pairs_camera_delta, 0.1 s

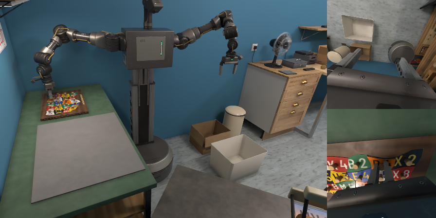R -832 -89 1543, -4 88 47, -57 -41 72, 15. L 473 -268 1553, -4 89 46, -93 13 -33, 110. Base. Camera 718, 4 -89 -46

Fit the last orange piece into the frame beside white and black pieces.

R: position x=+1 y=+1 z=+0 grip=-5 | L: position x=+0 y=+0 z=+0 | base forward=+0 left=+0 turn_left=+0.0
